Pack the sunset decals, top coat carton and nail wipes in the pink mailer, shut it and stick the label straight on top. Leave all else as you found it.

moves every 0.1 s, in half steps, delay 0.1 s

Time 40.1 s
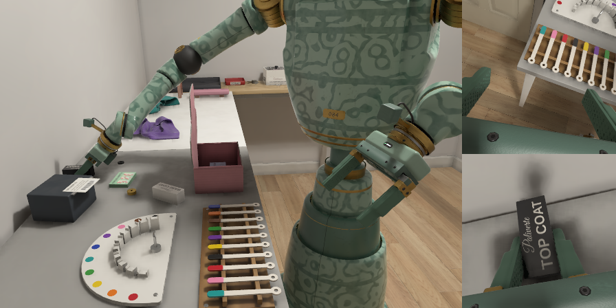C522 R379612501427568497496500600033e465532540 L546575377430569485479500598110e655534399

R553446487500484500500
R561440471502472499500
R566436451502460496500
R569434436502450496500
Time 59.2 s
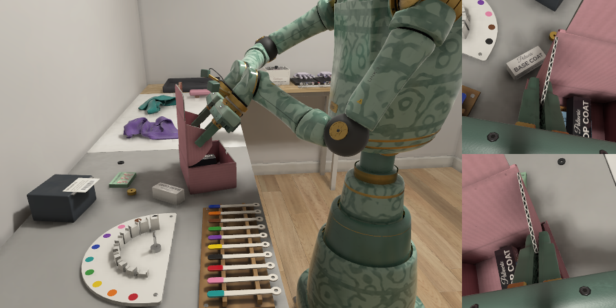C522 R468580515429570493490500600002e532530586 L476582470430570483477500597002e560560427

R501502504500502500505
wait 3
R501500502
hold
hold
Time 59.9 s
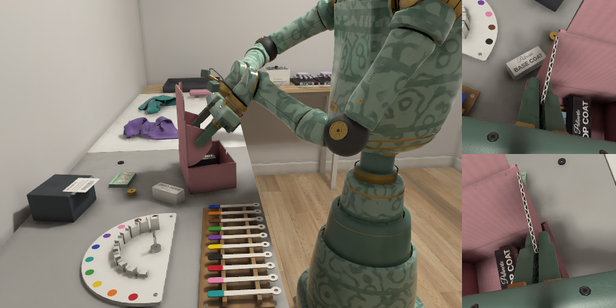C522 R468580515429570493490500600003e532530586 L476582470430570483477500597003e560560427

hold
R505500504501504502500 L502498499
R511500501500506503500 L504498499
R522500498498510504500 L509500498501498504500
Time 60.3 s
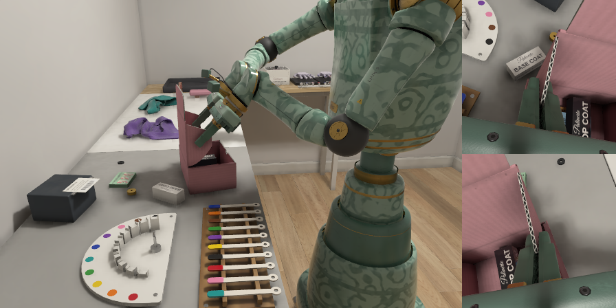C522 R469580515428569494492500600003e533531586 L476582470430569483477500597003e561561427

R529500498499514506500 L512500499499498506500
R535502496499516508500 L514502499501498507500
R538504496497516510500 L514502499500500510500
R540504496499516511500 L516504498501502512500
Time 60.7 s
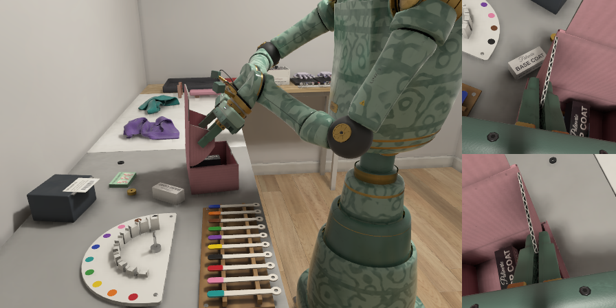C522 R475581514425566500501501600003e534535584 L478582470427566482476500597003e562561426

R540504496497516512500 L517504499501502514500
R536506497498512517500e519530488 L518506501501504517500
R532510498497510522500 L518508501499504521500
R524512499497506525500 L517510499500502526500
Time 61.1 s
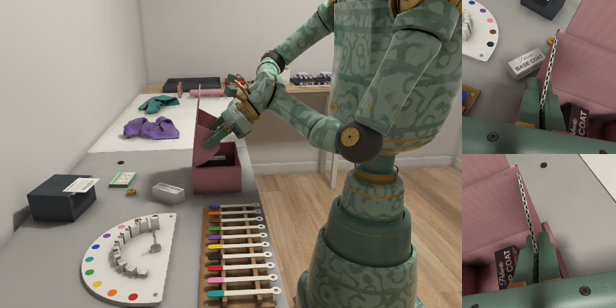C522 R482582514418557507510502599003e538542581 L481583470420557484479498598003e566563422

R520514500498504530500 L517512499499500528500
R517516499497502532500 L517514499499500531500
R516518501497500532500 L514516499497500532500
R513518500499498531500 L514516499497502532500
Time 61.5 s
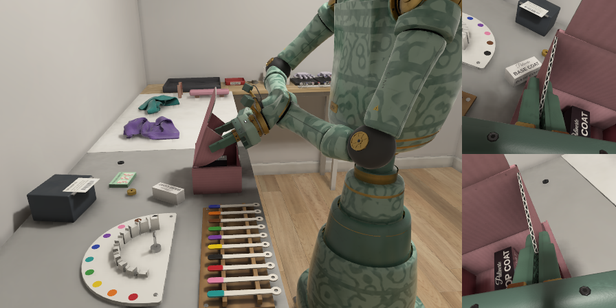C522 R486585513408538508512506599003e543548579 L485585470409538484481495598003e570564417

R510518503501494530500 L512516499496504531500
R511516504504490528500 L512516499492508526500e502496483
R509514505506488524500 L510514497492512522500
R506510505504490518500 L508512497492510516500
